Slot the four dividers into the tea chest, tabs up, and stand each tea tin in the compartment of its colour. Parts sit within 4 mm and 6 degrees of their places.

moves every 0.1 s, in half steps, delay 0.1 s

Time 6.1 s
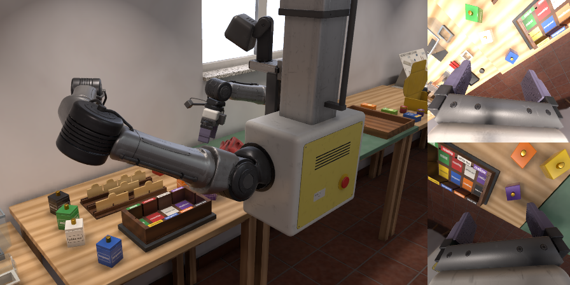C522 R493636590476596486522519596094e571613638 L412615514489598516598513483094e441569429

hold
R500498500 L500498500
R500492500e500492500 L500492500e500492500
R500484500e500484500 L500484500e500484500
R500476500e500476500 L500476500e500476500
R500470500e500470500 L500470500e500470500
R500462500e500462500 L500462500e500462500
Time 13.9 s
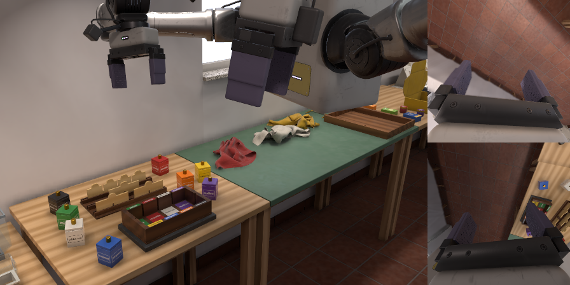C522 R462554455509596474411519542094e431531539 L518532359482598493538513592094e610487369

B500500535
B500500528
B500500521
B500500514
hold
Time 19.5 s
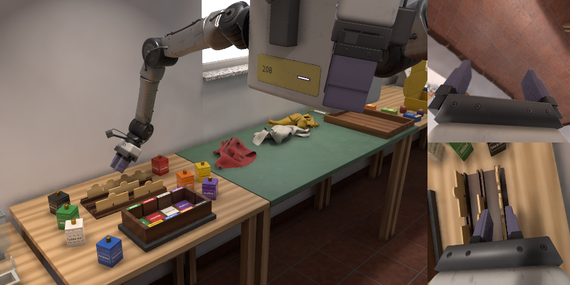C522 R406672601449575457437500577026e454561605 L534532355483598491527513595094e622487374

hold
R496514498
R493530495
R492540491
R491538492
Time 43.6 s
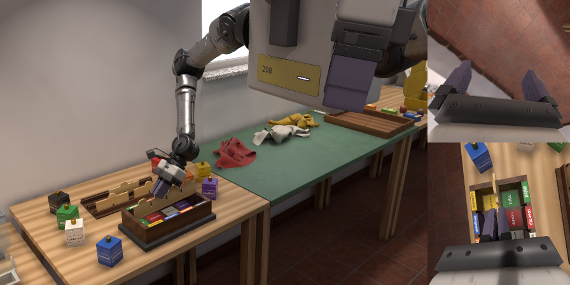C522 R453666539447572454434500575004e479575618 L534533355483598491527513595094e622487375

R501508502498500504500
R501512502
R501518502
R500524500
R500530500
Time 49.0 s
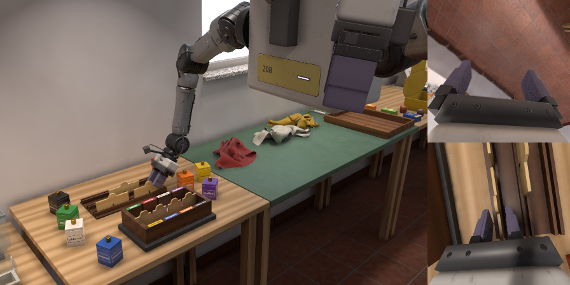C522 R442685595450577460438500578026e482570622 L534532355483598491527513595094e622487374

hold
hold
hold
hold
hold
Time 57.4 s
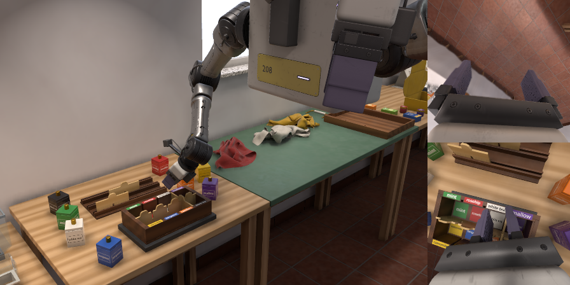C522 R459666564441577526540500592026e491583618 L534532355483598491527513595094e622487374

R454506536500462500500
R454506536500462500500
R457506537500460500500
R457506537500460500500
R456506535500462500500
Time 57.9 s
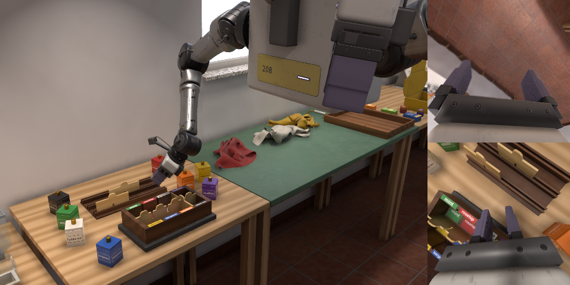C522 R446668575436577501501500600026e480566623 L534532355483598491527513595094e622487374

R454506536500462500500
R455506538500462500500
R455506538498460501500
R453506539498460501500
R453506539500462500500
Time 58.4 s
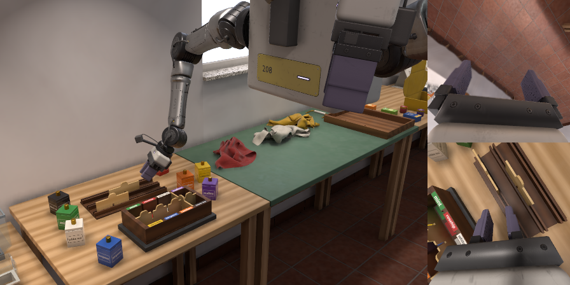C522 R435670584439576480469500595026e476560623 L534532355483598491527513595094e622487374

R458506536500468500500
R464506533500472500500e498504497
R470504532502476499500e483502491
R469502527502480499500e480500489
R475504521500484500500e481504488
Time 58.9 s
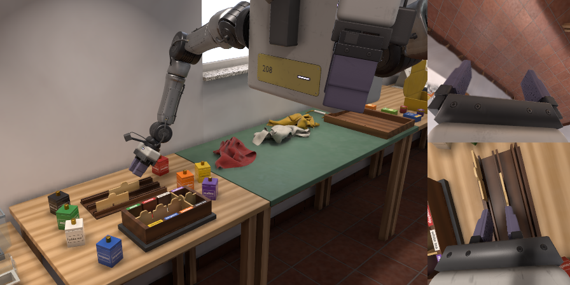C522 R424671593447577464443500582026e475560623 L534532355483598491527513595094e622487374

R487502510498490501500
R497500502
hold
hold
R498516497
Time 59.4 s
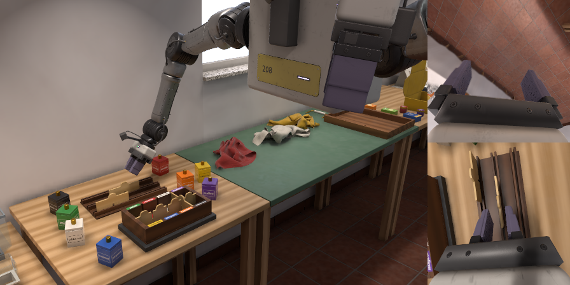C522 R421672596450576459437500578026e473560621 L534532355483598491527513595094e622487374

R494530494
R492540491
R491540492
R493536495
R496528498502500499500
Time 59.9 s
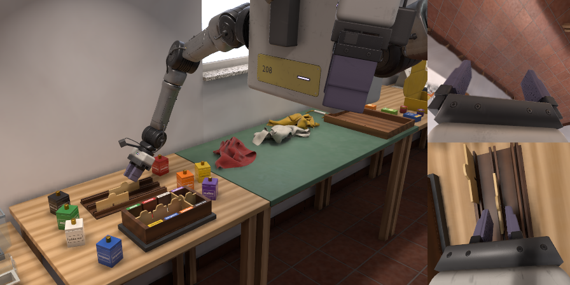C522 R419680594450576459437500578026e474570617 L534532355483598491527513595094e622487374

R499522498
R499520498
hold
R500504500
hold
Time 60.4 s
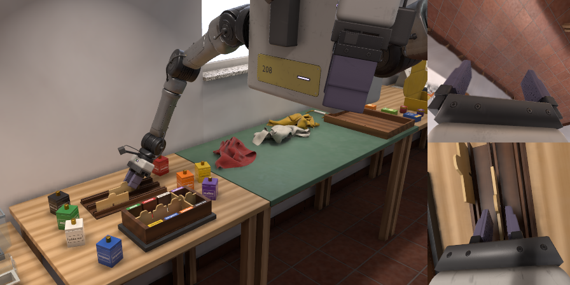C522 R419685594450577460437500578026e474574615 L534532355483598491527513595094e622487374

hold
R500500500500500500474
hold
hold
hold
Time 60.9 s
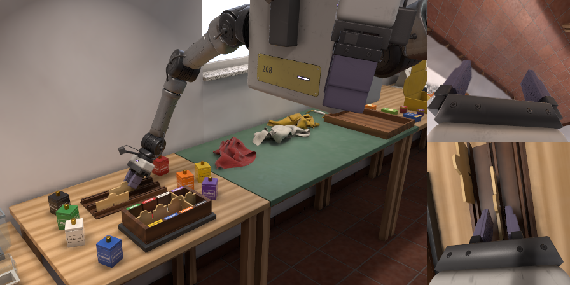C522 R419685594450577460437500578024e474574615 L534532355483598491527513595094e622487374

hold
hold
hold
hold
R500496500
R501478502
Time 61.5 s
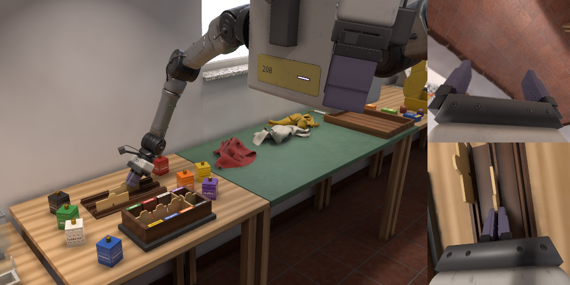C522 R419685594450577460437500578004e474574615 L534532355483598491527513595094e622487374

R501456502
R504436495500504500500
R505430485498508501500
R510448478500512500500
R511468475500514500500
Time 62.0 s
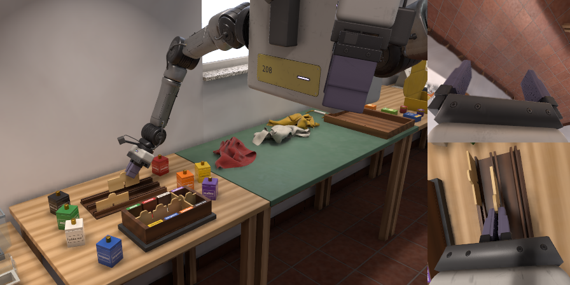C522 R419673593449577461440500580004e474562621 L534533355483598491527513595094e622487374

R513480474498516501500
R509480476498516501500
R511482471500520500500
R516486460500526500500
R524490454500532500500
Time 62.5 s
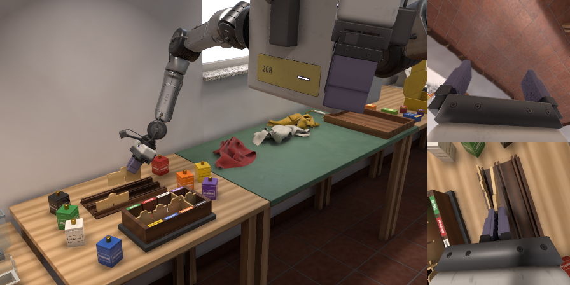C522 R423666585443577471455500589004e473556623 L534533355483598491527513595094e622487374

R527490452500536500500
R527490452502538499500
R526492450502538499500
R528492449499538498500
R526490450499540498500
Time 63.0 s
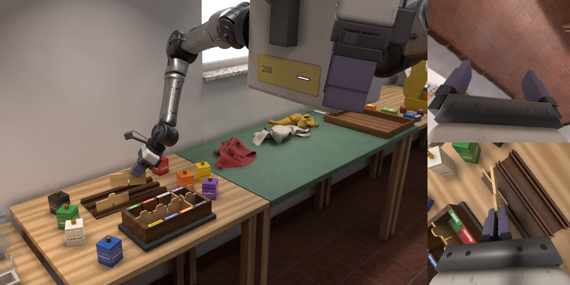C522 R430663572436577492486500599004e474562621 L534533355483598491527513595094e622487375

R526490453500540500500
R526492453500538500500
R527492452500538500500
R526490450501538502500e531574473
R526490450501538502500
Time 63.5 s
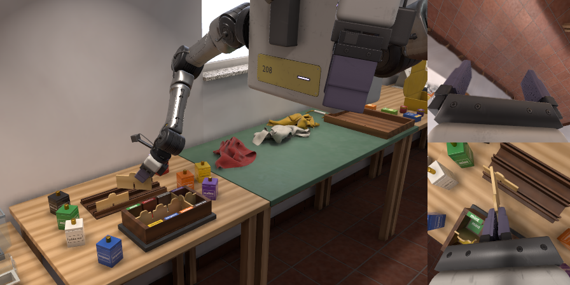C522 R436661560438577512519500598004e478574617 L534533355483598491527513595094e622487374

R530490448500540500500
R528490449500540500500
R529490446500538500500
R532490444500538500500
R534490439500538500500
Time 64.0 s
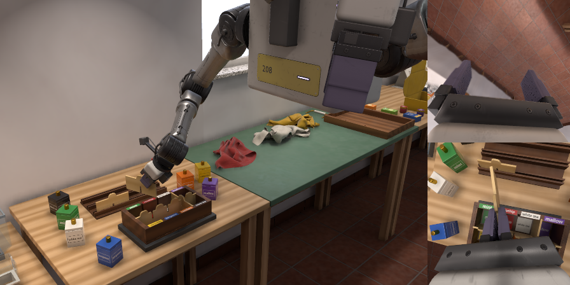C522 R445658545447577535555500584004e486598603 L534533355483598491527513595094e622487374

R534496439500536500500
R530518448501530502500
R522538462501522502500
R511544480500510500500
R503536494
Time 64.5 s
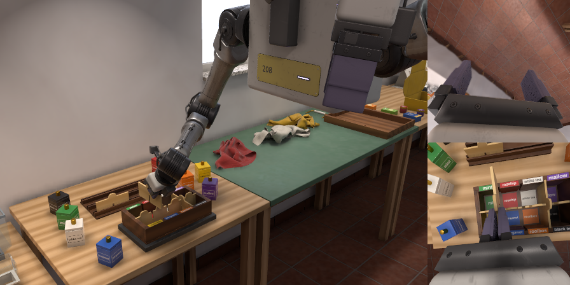C522 R452661532457577548575500567004e491610588 L534532355483598491527513595094e622487374

R500520500
hold
R500500500
hold
hold
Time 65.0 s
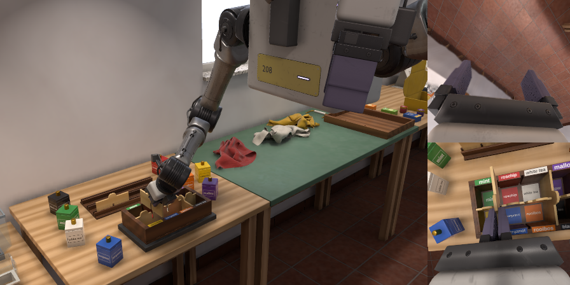C522 R452666531458577548575500566004e493612586 L534533355483598491527513595094e622487374

hold
R499500503495502496500
R499500503491502492500
R499506503
R501514502
R500514500
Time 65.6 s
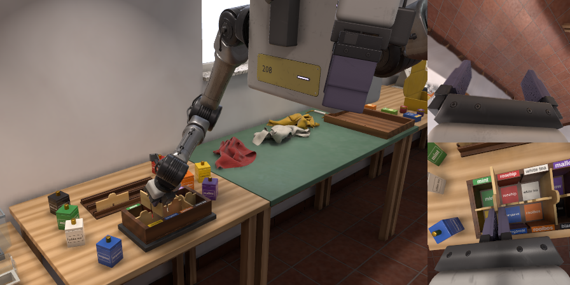C522 R452667532461580545576500565004e493611587 L534532355483598491527513595094e622487374

R499510503
R498508501504500502500
R500508500507500505500
R502510499506500506500
R502510499505500504500
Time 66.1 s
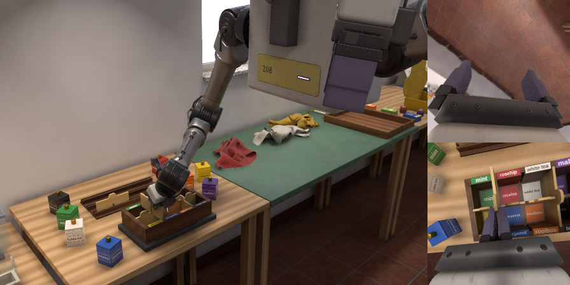C522 R452669532459578548576500565004e493612586 L534532355483598491527513595094e622487374

R502516499
R502522499
R500528500
R500530500
R500530500
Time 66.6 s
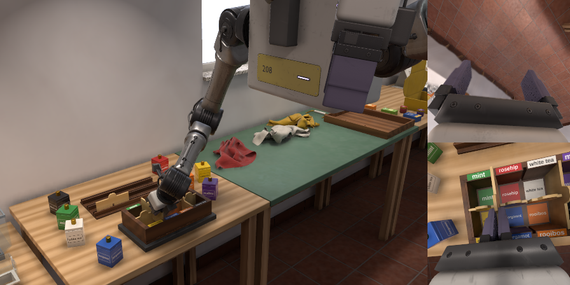C522 R452675532458577549576500565004e494613584 L534533355483598491527513595094e622487374

R502526499
R502520499
R500512500
R500506500
hold
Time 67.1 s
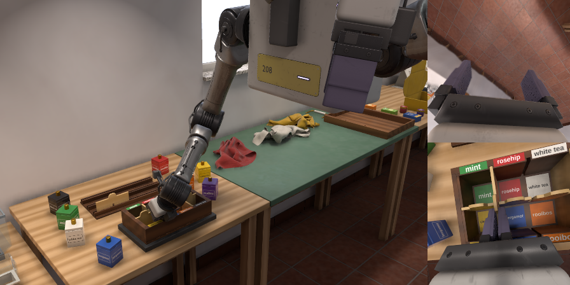C522 R453680532458577549576500565004e495615582 L534532355483598491527513595094e622487374

R500502500
hold
R500500500
hold
hold
hold
R500500500500500500511
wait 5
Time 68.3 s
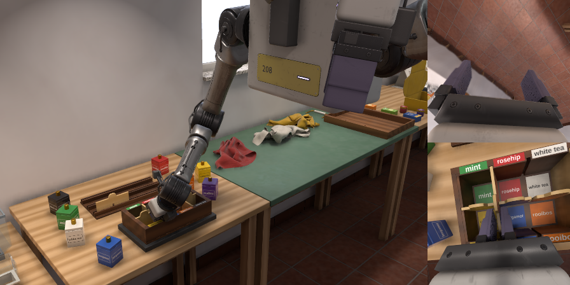C522 R453680532458577549576500565015e495615582 L534532355483598491527513595094e622487374

hold
hold
R502480496500500500511
R504458495
R502442499500496500500
R496440505500490500500
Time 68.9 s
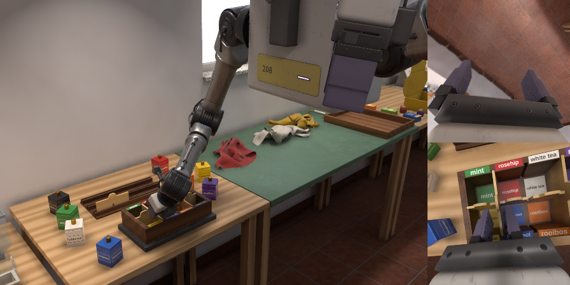C522 R453673531458577548575500566026e494613584 L534532355483598491527513595094e622487374

R482454520500478500500
R468472533500468500500
R461490541501462502500
R461500541500460500500
R463506540500460500500
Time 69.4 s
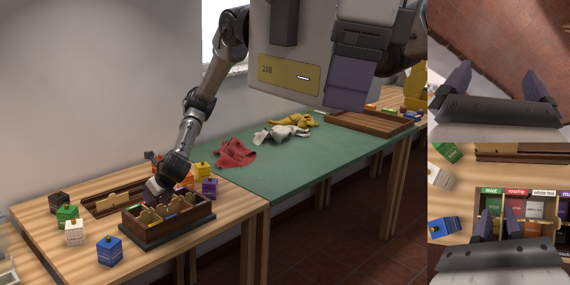C522 R446666539446577534553500585026e486602598 L534532355483598491527513595094e622487374

R463506540500462500500
R466508536500462500500
R467506535500462500500
R467506535500460500500
R467506535500460500500
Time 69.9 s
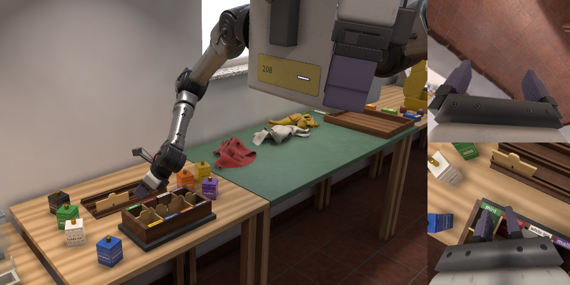C522 R436668549437577513520500598026e479587609 L534532355483598491527513595094e622487374

R469506534500460500500
R471504533500462500500
R469504534500462500500
R469506534499462498500
R470506536499460498500
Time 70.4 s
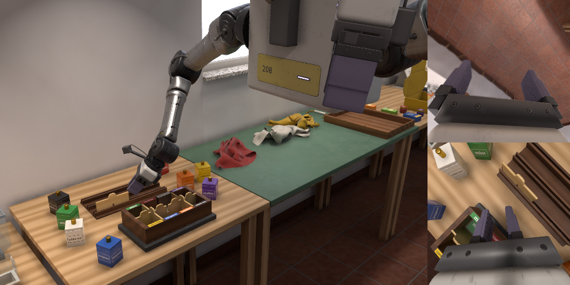C522 R429669557436577492487499599026e475576614 L534532355483598491527513595094e622487374

R470506536500460500500
R468506537498462501500
R466506536498462501500
R465506539500462500500
R468506540500464500500
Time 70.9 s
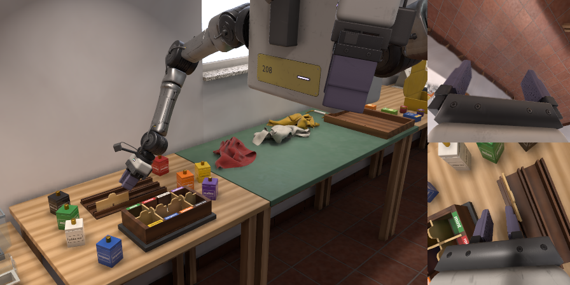C522 R420671567443576470453500588026e472568618 L534532355483598491527513595094e622487374

R475506533500472500500
R485506525500482500500
R491504512500490500500
R496500505
hold
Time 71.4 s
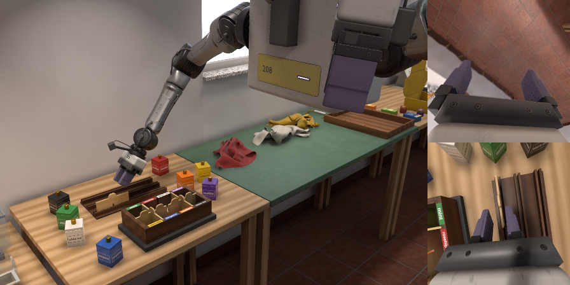C522 R415672574450577459437500578026e479571620 L534532355483598491527513595094e622487374

hold
R498516497
R494530494
R492540491
R491540492500502500500
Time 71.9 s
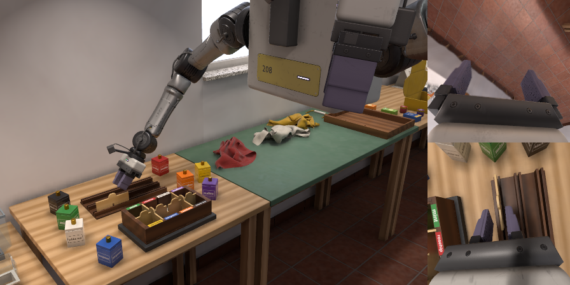C522 R414677572450577459437500578026e481577617 L534532355483598491527513595094e622487374

R493534495
R496528498
R498522501
R500520500
R500512500
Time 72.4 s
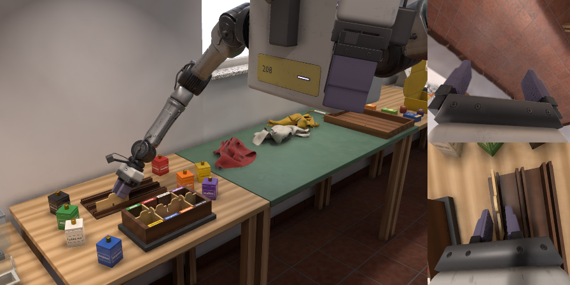C522 R413684572450577460438500578026e483585613 L534532355483598491527513595094e622487374

hold
hold
hold
R500500500500500500474
R500500500
hold
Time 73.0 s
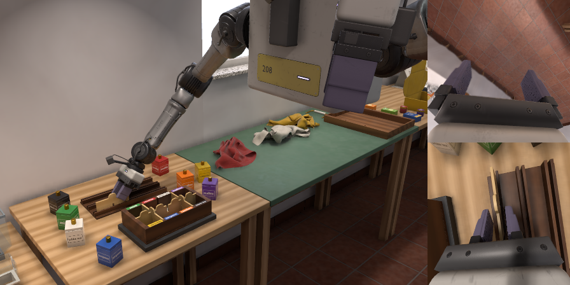C522 R413685572450577460438500578026e484587612 L534532355483598491527513595094e622487374

hold
hold
hold
hold
hold
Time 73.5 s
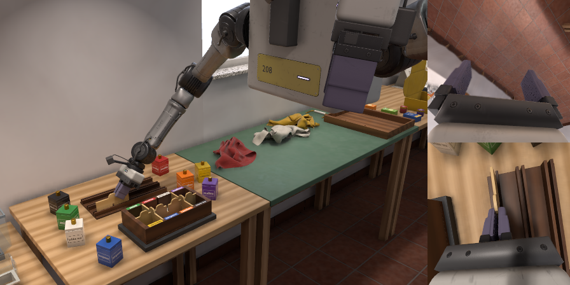C522 R413685572450577460438500578004e484587612 L534532355483598491527513595094e622487374

R500496500
R500478500
R500456500
R502438496500502500500
R510432489500508500500
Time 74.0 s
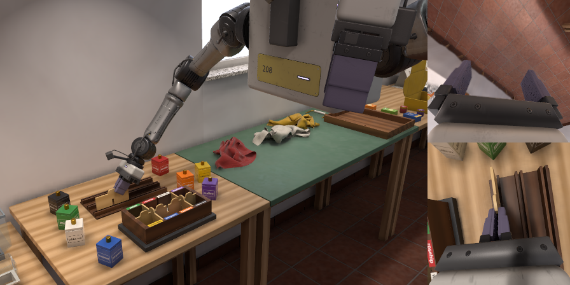C522 R413679572449577460438500578004e481581615 L534532355483598491527513595094e622487374

R522438482498520501500
R532452479500532500500
R541470476499538498500
R543480475499538498500
R543486475500538500500
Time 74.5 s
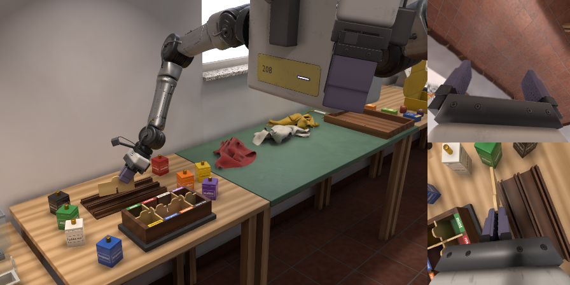C522 R420666567441576473459500591004e469562618 L534533355483598491527513595094e622487374

R543490475500538500500
R540490474500538500500
R539490475500538500500
R539490475500538500500
R540492477500538500500
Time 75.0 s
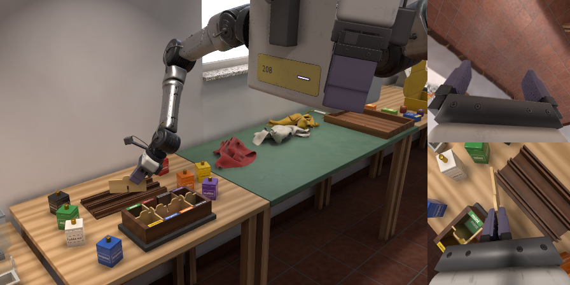C522 R433662559436577498496500600004e471568616 L534532355483598491527513595094e622487374

R541492476500538500500
R540490477500538500500
R540490477500540500500e528554484
R541490476500540500500
R546492476500538500500
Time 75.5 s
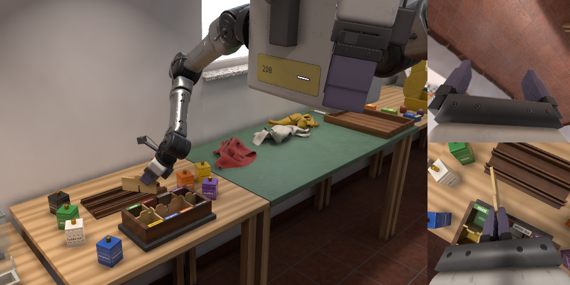C522 R444660553439577520532500595004e477581613 L534533355483598491527513595094e622487374

R543490475501538502500
R544490472501538502500
R547490473500538500500
R550492471500538500500
R550496471502538499500
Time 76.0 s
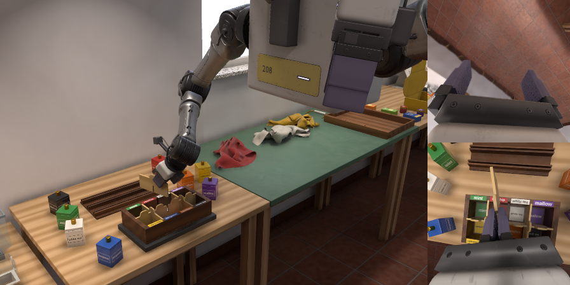C522 R456657546450577540563500578004e485595605 L534533355483598491527513595094e622487374

R546516471502532499500
R536534479500522500500
R521542488
R507538496500504500500
R500522500
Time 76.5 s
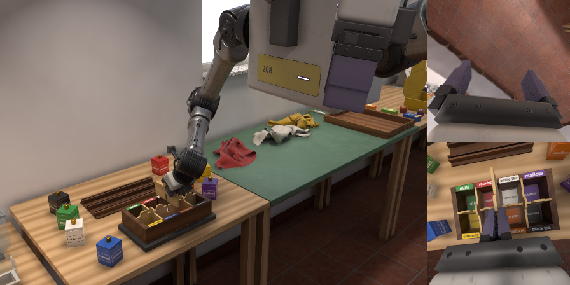C522 R464664541458576548575500566004e491605597 L534532355483598491527513595094e622487375

hold
hold
R500500500
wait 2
R499500503495500496500
R499500503491500492500
R498504504492500493500
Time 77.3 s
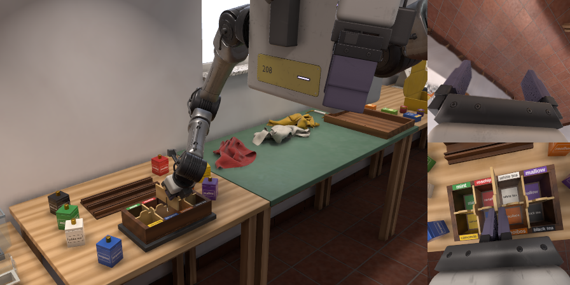C522 R464666541459578548576500565004e492605597 L534532355483598491527513595094e622487374

R499512503
R500512500
R498510501501498502500
R498508501505500504500
R502508499507500505500
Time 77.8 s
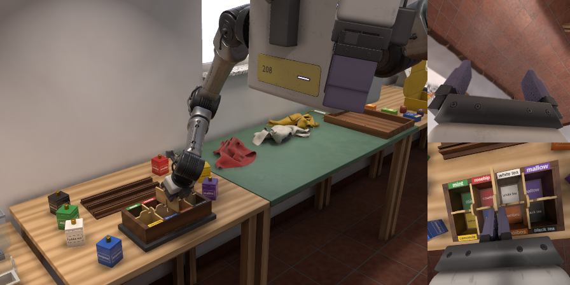C522 R464668542461580545575500566004e492604598 L534532355483598491527513595094e622487374

R502508499507500505500
R502510499505500504500
R502516499
R502522499
R500528500
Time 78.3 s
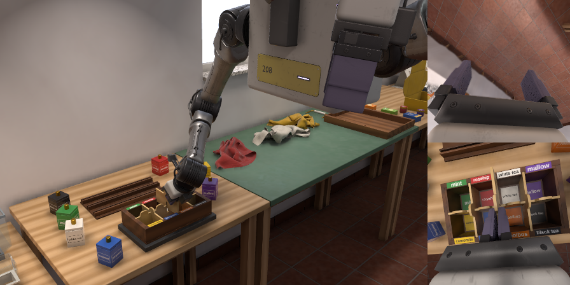C522 R464671542458576549575500566004e493607595 L534532355483598491527513595094e622487374

R500532500
R500530500
R502526499
R500520500
R500514500
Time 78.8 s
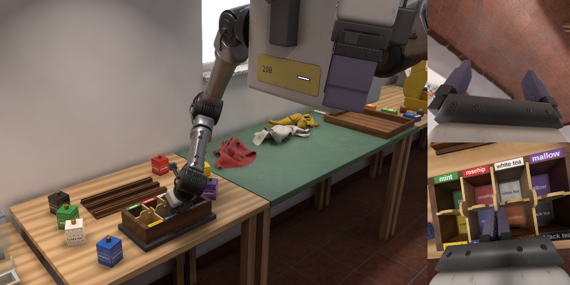C522 R464679542458577549575500566004e494609592 L534532355483598491527513595094e622487374

hold
hold
hold
R500502500500500500511
hold
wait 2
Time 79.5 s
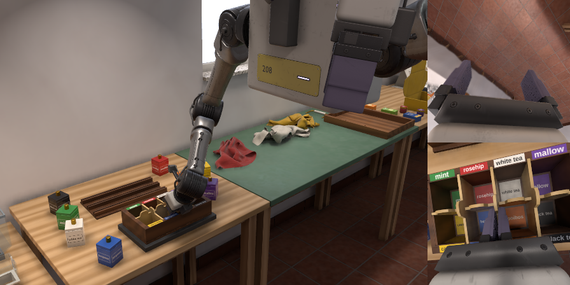C522 R464680542458577549575500566004e494609592 L534533355483598491527513595094e622487374

hold
hold
hold
hold
R504478495500500500521
R509454495
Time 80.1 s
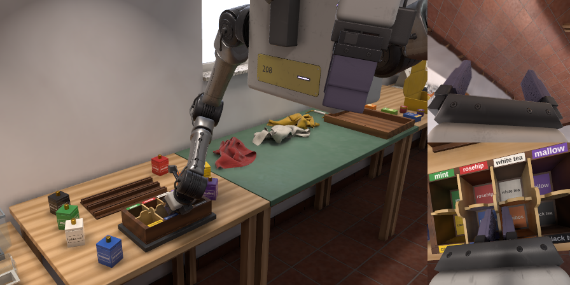C522 R464679541458577549575500566015e494609592 L534532355483598491527513595094e622487374

R513442506
R517444525
R521462555
R524484585
R526496605
